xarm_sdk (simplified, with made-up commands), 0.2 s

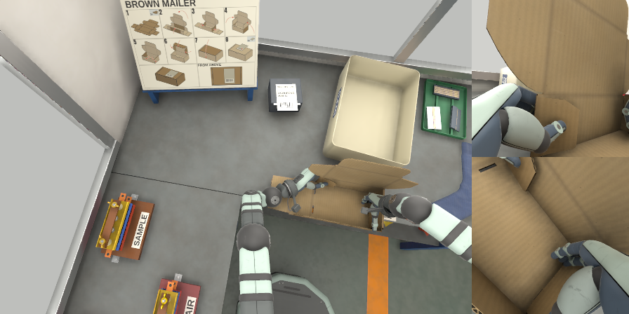R 511 -105 864, -47 1 -88, 88 -3 -47, 81, tips 1 -23 95, 18 90 103, 4 96 101, -7 96 99. L 600 37 858, 4 -93 -35, -89 13 -44, 0, tips 16 -36 101, 19 -52 106, 4 -46 105, -10 -40 101. Base. Camera 304 302 1827, 32 6 -94, 17 -98 0
right.set_servo_cartesian([510.8, -105.2, 863.6, -152.0, 0.4, 88.2])
right.set_gripper_position(850)
right.move_thumb(0.5, -23.3, 95.4)
right.move_index(17.5, 90.2, 102.8)
right.move_middle(3.6, 96.5, 100.5)
right.move_ring(-6.8, 96.4, 99.3)
left.set_servo_cartesian([599.6, 37.3, 857.7, -128.6, -55.5, -144.2])
left.set_gripper_position(0)
left.move_thumb(16.3, -36.3, 101.3)
left.move_index(19.1, -52.2, 106.5)
left.move_middle(3.7, -45.5, 104.9)
left.move_ring(-9.8, -39.9, 101.2)
base.move(0.0, 0.0, 0.0)

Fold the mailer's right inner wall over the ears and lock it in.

right.set_servo_cartesian([511.4, -100.1, 850.9, -152.6, 0.7, 78.7])
right.move_thumb(12.5, -10.3, 103.4)
right.move_index(17.5, 91.2, 102.8)
right.move_middle(3.9, 97.5, 100.9)
right.move_ring(-10.7, 91.1, 101.5)
left.set_servo_cartesian([599.7, 40.1, 849.9, -129.8, -55.4, -143.3])
left.move_thumb(6.7, -59.1, 87.4)
left.move_index(15.8, -24.9, 93.1)
left.move_middle(4.3, -38.2, 101.0)
left.move_ring(-9.5, -38.1, 100.4)
base.move(0.0, 0.1, 0.0)
